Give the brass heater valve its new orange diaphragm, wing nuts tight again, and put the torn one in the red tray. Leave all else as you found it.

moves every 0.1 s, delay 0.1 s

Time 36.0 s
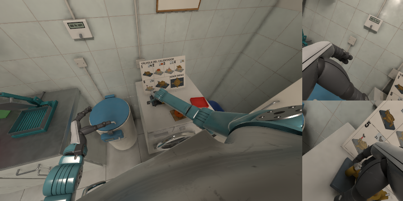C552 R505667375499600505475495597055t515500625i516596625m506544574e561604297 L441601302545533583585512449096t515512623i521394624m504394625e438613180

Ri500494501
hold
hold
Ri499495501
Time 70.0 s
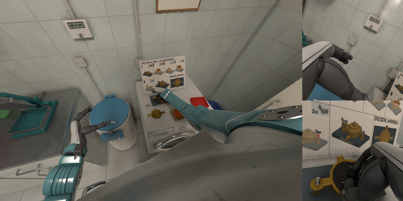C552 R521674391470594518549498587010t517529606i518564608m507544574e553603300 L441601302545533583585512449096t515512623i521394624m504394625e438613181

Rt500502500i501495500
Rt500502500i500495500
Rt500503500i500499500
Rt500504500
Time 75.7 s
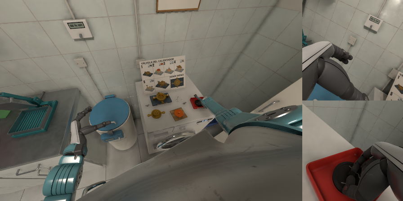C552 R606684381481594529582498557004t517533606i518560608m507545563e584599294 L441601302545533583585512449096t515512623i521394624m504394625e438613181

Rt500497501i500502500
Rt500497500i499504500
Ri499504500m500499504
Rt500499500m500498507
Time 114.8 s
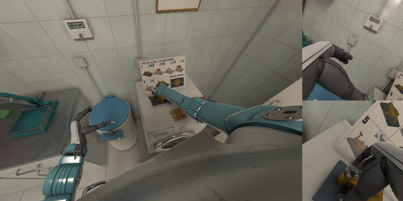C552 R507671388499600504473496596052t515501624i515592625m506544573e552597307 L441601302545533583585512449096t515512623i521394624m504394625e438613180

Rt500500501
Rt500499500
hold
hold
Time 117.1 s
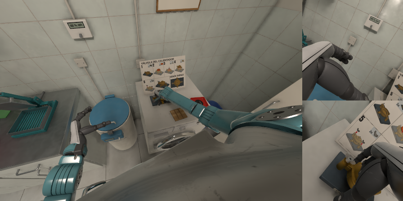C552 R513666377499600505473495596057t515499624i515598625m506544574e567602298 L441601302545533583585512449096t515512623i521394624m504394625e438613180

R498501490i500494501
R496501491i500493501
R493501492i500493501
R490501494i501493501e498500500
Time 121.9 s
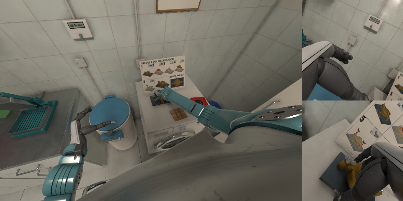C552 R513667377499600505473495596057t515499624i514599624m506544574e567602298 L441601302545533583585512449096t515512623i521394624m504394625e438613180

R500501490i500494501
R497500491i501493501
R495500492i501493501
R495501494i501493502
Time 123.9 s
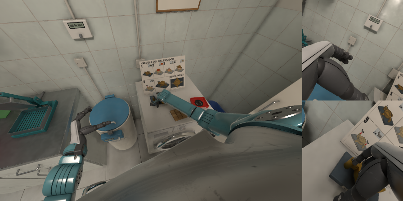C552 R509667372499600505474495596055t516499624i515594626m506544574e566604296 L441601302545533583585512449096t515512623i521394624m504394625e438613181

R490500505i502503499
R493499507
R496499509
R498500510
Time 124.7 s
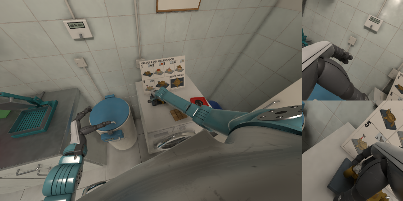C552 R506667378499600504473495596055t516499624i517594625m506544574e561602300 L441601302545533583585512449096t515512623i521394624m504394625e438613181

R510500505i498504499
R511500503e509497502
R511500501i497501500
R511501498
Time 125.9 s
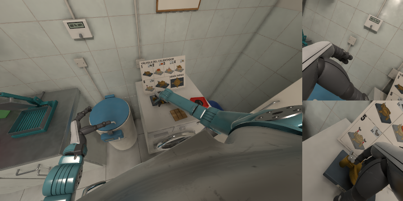C552 R512667374499600505474495596056t515499624i513596625m506544574e568603297 L441601302545533583585512449096t515512623i521394624m504394625e438613180

R491500493
R489500496
R488500499i502497501
R488500501i502499501
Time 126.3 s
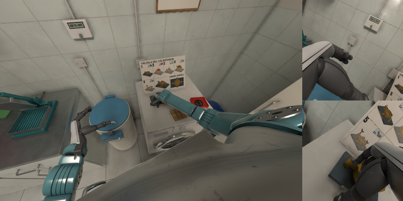C552 R509667373499600505474495596053t515499624i514591625m506544574e567604296 L441601302545533583585512449096t515512623i521394624m504394625e438613181

R489501503
R491500506i502502500
R493499508i502504500
R495499509i502505500
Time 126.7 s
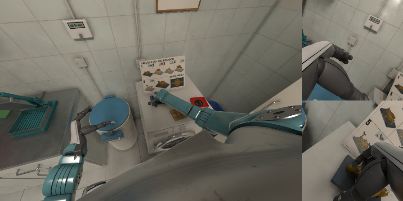C552 R506667375499600504474496596052t516499624i515588626m506544574e563603298 L441601302545533583585512449096t515512623i521394624m504394625e438613181

R498500510i502507499
R501500511i501508499
R504500510i500510498
R506499509i499509498
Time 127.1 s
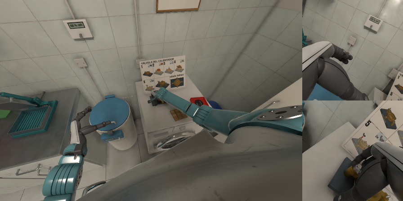C552 R506668378499600504473496596053t516499624i517591626m506544574e561602300 L441601302545533583585512449096t515512623i521394624m504394625e438613181

R509499507i498507498
R511500504
R511500502
R511500499i497501500
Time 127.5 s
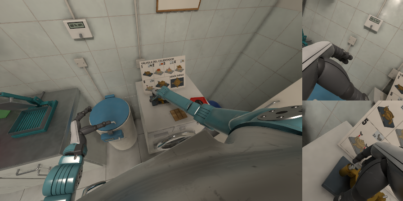C552 R509667380499600505473495596057t515499624i517599624m506544574e563601301 L441601302545533583585512449096t515512623i521394624m504394625e438613181

R510500497i497499500
R509500494i497497500
R508500492i498495501
R505501491i499494501
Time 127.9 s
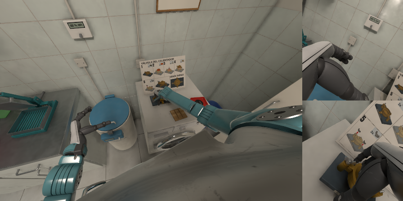C552 R512667378499600505473495596058t515499624i515600624m506544574e566602299 L441601302545533583585512449096t515512623i521394624m504394625e438613180

R502501491i499493501
R499501490i500492501
R497501490i500492502
R497501492i501491502
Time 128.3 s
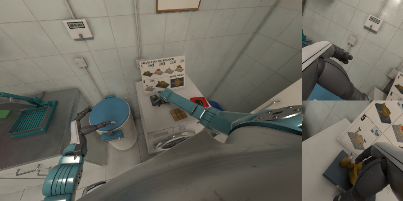C552 R512667374499600505474495596057t515499624i513599624m506544574e568603296 L441601302545533583585512449096t515512623i521394624m504394625e438613180

Ri502490502
Ri503488502
R498501496i503487502
Ri504486502
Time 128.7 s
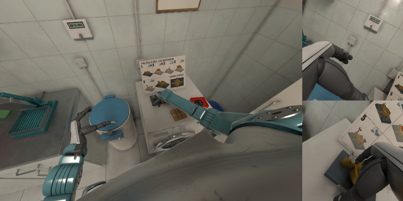C552 R512667374499600505474495596057t515499624i513599624m506544574e568603296 L441601302545533583585512449096t515512623i521394624m504394625e438613180

hold
Ri504486502
Ri503486502
R499501498i503486502
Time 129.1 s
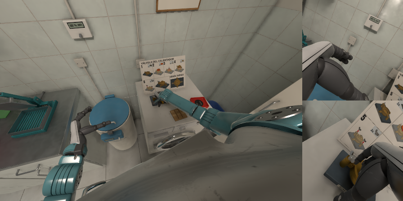C552 R512667374499600505474495596056t515499624i514597625m506544574e568603296 L441601302545533583585512449096t515512623i521394624m504394625e438613180

R501501501i503485502
R501499503
R500497505
R499492504i501493501
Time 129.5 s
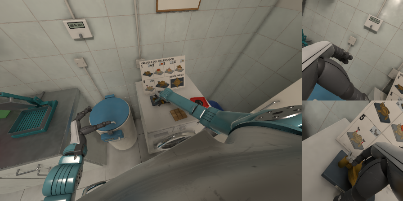C552 R513667376499600505474495596051t515499624i516587626m506544574e568602298 L441601302545533583585512449096t515512623i521394624m504394625e438613180

R499487502i501497501
R499489501i500501500
Ri500504500
Ri498508499
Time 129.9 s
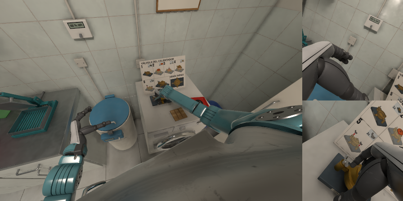C552 R513663377499600505473495596050t516499624i517585627m506544574e569602299 L441601302545533583585512449096t515512623i521394624m504394625e438613181

Ri498508499
R500499500t500501500i499505499
R501490500t500505499i500496495e506496503
R503479500t500509494i500491489
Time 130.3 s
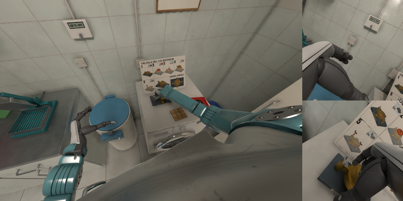C552 R513662377499600505473495596053t516500624i515592626m506544574e569602299 L441601302545533583585512449096t515512623i521394624m504394625e438613181

R509476500t500512486i500489484
R516480500t500511484i501490487
R528492501t500509488i501490493
R538503502t501511494i501491497
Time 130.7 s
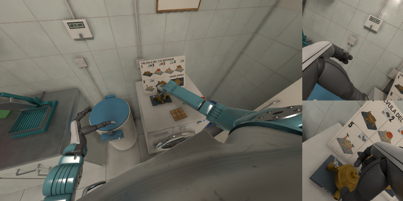C552 R520653377499600505473495596029t516515609i516576609m506544574e578598299 L441601302545533583585512449096t515512623i521394624m504394625e438613181

R545512501t500506498i500496498m500500499
R548515501t500500499i500498499m500500501
R550517501t500501499i500499500
R550518502t501502500m500500501
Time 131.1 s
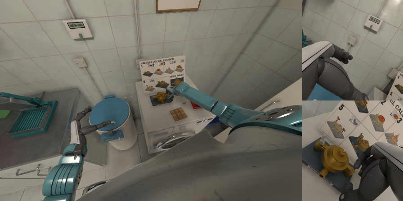C552 R537659378499600505473495596022t516520607i517571607m506544574e587595296 L441601302545533583585512449096t515512623i521394624m504394625e438613180

R549518502499500500500
R549517501t500503499i500496499m500500499
R549517501t501512496i502488495m500500497
R549518501t500501500i500499500m500500499
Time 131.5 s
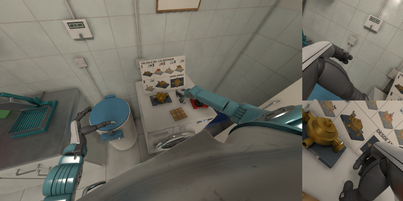C552 R559666378499600504473496596017t517524606i517568607m506544574e596591294 L441601302545533583585512449096t515512623i521394624m504394625e438613180

R544519501i499504502m500500501
R537520501
R525520502
R513520501
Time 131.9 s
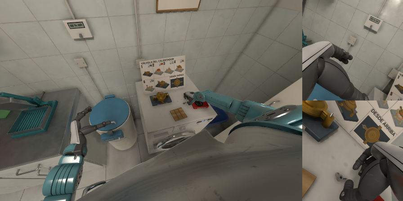C552 R577675379499600504473496596017t517525606i517569608m506544574e597587297 L441601302545533583585512449096t515512623i521394624m504394625e438613181

R504514500
R500506500
hold
hold
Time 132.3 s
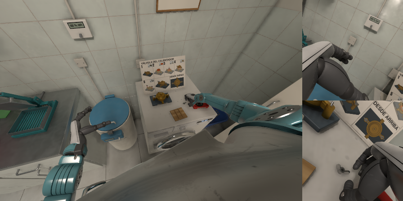C552 R578679379499600504473496596017t517524606i517569608m506544574e594589297 L441601302545533583585512449096t515512623i521394624m504394625e438613181

R493507503499497500500
R487512506499494499500
R488514506500495499500
R494513503500497500500
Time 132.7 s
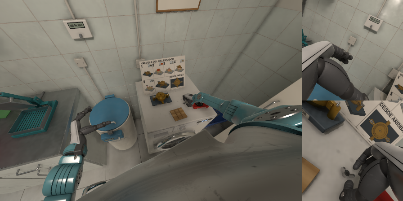C552 R575682380499600503468497595017t517524606i517569608m506544574e589591299 L441601302545533583585512449096t515512623i521394624m504394625e438613180

R498508501
R499503500
R500501500
hold
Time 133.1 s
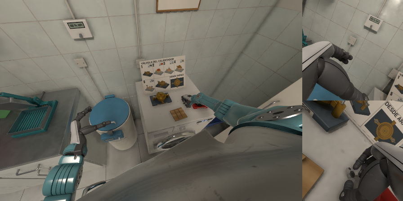C552 R574685381499600503467497594017t517524606i517569608m506544574e582594301 L441601302545533583585512449096t515512623i521394624m504394625e438613181

hold
Rt500503500i500497500
Rt501505500i501495500
Ri501495500
Ri500495500
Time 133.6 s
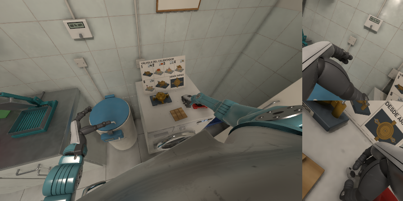C552 R574685381499600503467497594014t517527606i517567608m506544574e582594301 L441601302545533583585512449096t515512623i521394624m504394625e438613181

Rt500502500i500495500
Ri501495500
Rt500502500i501495500
Rt500503500i501495500
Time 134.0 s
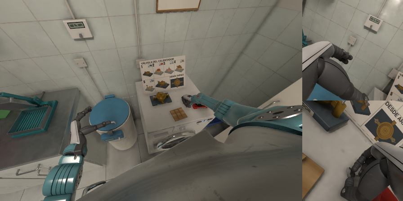C552 R574685381499600503467497594007t518530606i518561608m506544574e582594301 L441601302545533583585512449096t515512623i521394624m504394625e438613181

Rt500504500i500495500
Rt500499500i500499499
Rt500501499i500498498m500500499
R500500500t501504498i501496497m500500497
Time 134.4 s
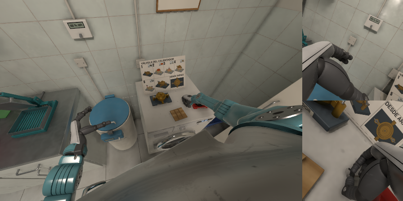C552 R574685381499600503467497594004t518532607i518558609m506544574e582594301 L441601302545533583585512449096t515512623i521394624m504394625e438613181

Rt501506497i501495497
Rm500500497
Rt500505498i501494498m500500497
Ri501493497m500500497
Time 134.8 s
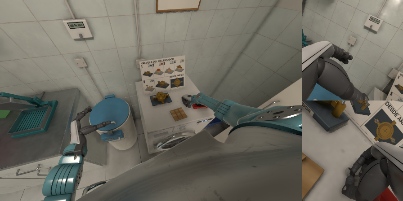C552 R574685381499600503467497594002t518533606i519557608m506544571e582594301 L441601302545533583585512449096t515512623i521394624m504394625e438613181

Rm500500497
R499498501
R494489504m500500497
R486481506500501500500
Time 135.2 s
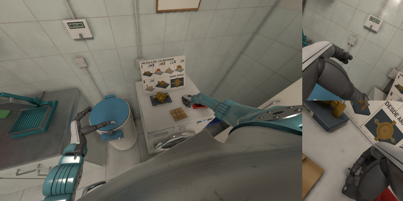C552 R574685381499600503467497594002t518533606i518557608m506544568e583594301 L441601302545533583585512449096t515512623i521394624m504394625e438613181

R473478511500502500500m500500497
R461478516500502500500
R455478519500503501500
R454479520500503501500m500501498
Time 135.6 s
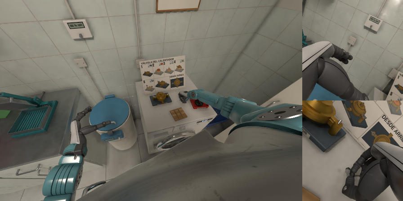C552 R561675387499600503469497595002t518533606i518557608m506544564e585589305 L441601302545533583585512449096t515512623i521394624m504394625e438613181

R456479520500503500500
R459480519500503500500
R468486514
R479494509500501500500
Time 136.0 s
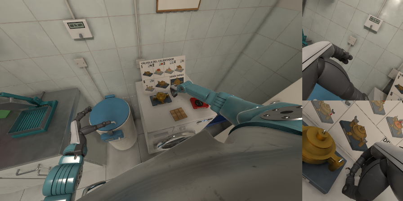C552 R543667395499600503473497596003t518533606i518557608m506545562e575589310 L441601302545533583585512449096t515512623i521394624m504394625e438613181

R490499504
hold
R500500500
hold
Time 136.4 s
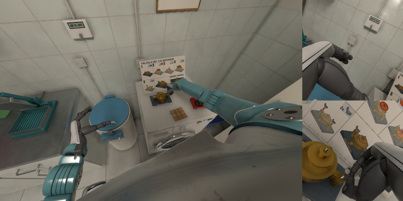C552 R539666396499600503473497596003t518533606i518557608m506545562e572589311 L441601302545533583585512449096t515512623i521394624m504394625e438613181

R500501500
R498505500
R496509500500501500500
R496511501
R498510500
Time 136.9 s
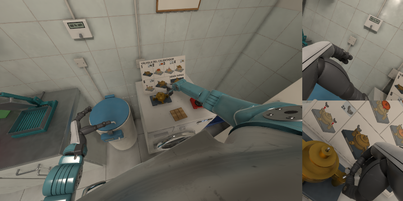C552 R538669396499600503474497597003t518533606i518557608m506545562e568590312 L441601302545533583585512449096t515512623i521394624m504394625e438613181

R500506500
hold
hold
hold
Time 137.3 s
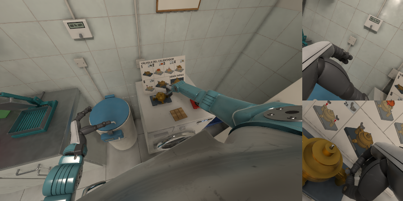C552 R537671396499600503474497597003t518533607i519557609m506545562e567590312 L441601302545533583585512449096t515512623i521394624m504394625e438613181

Rt500502499i501497499
Rt500501500i500499500
Rt500499500i500501500
Rt500498500i500502500
Rt500497500i500502499
Rt500497500i499503499
Rt499492500i498509500m500499504
Rt498488501i498514500m500499506
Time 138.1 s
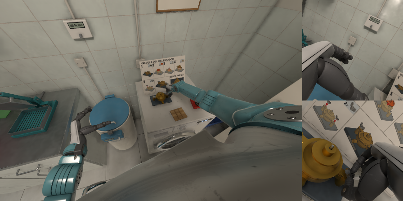C552 R537671396499600503474497597008t518530607i518560608m506545562e567590312 L441601302545533583585512449096t515512623i521394624m504394625e438613180

Rt498485503i498517501m500501507
Rt497485510i498517509m500500506
Rt499486515i499517517m500500505
Rt502485513i499515514m500499504
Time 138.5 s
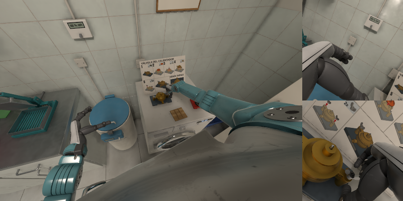C552 R537671396499600503474497597037t515511614i515582615m506544571e567590312 L441601302545533583585512449096t515512623i521394624m504394625e438613181

Rt503491507
Rt500497502
Rt499499500
hold
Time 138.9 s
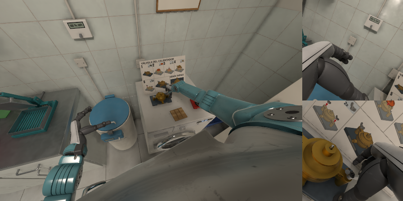C552 R537671396499600503474497597054t517500624i515594625m506543574e567590312 L441601302545533583585512449096t515512623i521394624m504394625e438613181

Rt499499500i501500500
hold
hold
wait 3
R500499497
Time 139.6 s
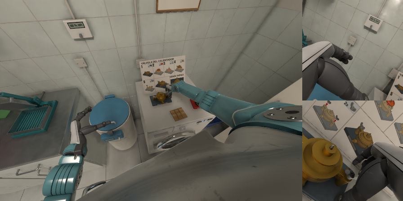C552 R537671396499600503474497597054t515500624i515594625m506543574e567590312 L441601302545533583585512449096t515512623i521394624m504394625e438613181

R500497492501500500500e516500495
R501495489
R501493487
R501493487501500501500
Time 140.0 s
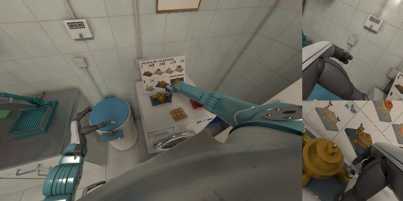C552 R538669393499600504474496597054t515500625i515594625m506543574e572590310 L441601302545533583585512449096t515512623i521394624m504394625e438613181

R501493487
R503495490
R507498495
R509500498500500500500
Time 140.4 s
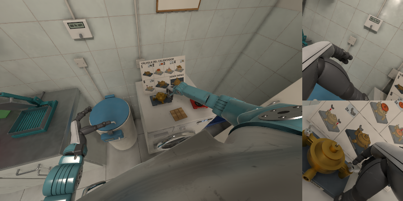C552 R539666388499600505474495597054t515500625i515594625m506543574e581591306 L441601302545533583585512449096t515512623i521394624m504394625e438613181

R509500498
R508500497
R507500495
R506500493
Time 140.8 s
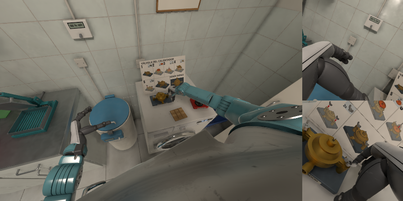C552 R542667387499600505474495597054t515500625i515594625m506543574e583590305 L441601302545533583585512449096t515512623i521394624m504394625e438613180

R504500491
R502500490i499497501
R500501490i499495501
R497500491
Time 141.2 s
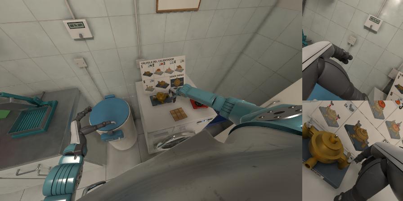C552 R544666384499600505474494596056t515500624i515599625m506543574e587590302 L441601302545533583585512449096t515512623i521394624m504394625e438613180

R494501491i500493501
R492501493i501492501
R490501494
R489501497i502494501
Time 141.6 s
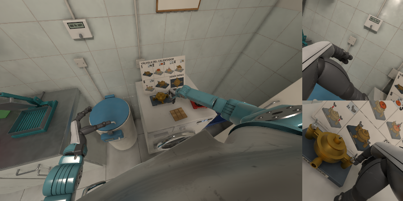C552 R541666381499600505475495597053t515500625i514593625m506543574e587592300 L441601302545533583585512449096t515512623i521394624m504394625e438613180

R488501500
R488500503i502499501
R489500505
R492500507i502503500
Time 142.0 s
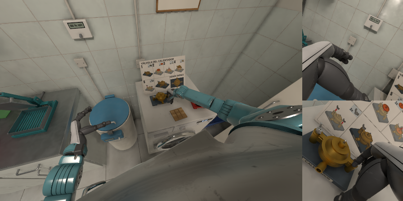C552 R538667382499600505475495597051t515500625i514588626m506543574e585593301 L441601302545533583585512449096t515512623i521394624m504394625e438613181

R494500509i502505500
R497500510i502507499
R499500510i501508499
R502500510i501510498
